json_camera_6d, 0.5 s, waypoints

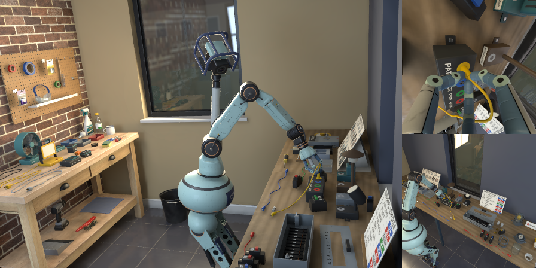R 644 209 2105, 46 88 -14, 55 -40 -74, 9, tips 0 -17 147, 12 4 144, -7 4 143. Base. Camera 908, -10 -96 -26
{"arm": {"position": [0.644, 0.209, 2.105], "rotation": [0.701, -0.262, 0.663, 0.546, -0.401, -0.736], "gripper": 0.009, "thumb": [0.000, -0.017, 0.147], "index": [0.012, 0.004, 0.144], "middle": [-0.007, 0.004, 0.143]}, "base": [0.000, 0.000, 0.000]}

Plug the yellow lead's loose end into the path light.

{"arm": {"position": [0.641, 0.205, 2.105], "rotation": [0.701, -0.262, 0.663, 0.546, -0.401, -0.735], "gripper": 0.018, "thumb": [0.000, -0.017, 0.147], "index": [0.015, 0.008, 0.147], "middle": [-0.015, 0.009, 0.146]}, "base": [0.000, 0.000, 0.000]}
